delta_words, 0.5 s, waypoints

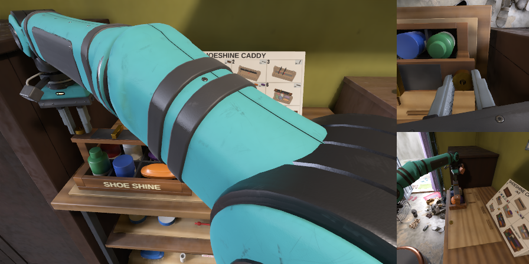R -311 282 447, 0 100 0, -99 0 -13, 27. Camera 1245, -1 55 83, 100 1 0

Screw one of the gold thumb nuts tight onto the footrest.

R up 1 cw 66 close 26
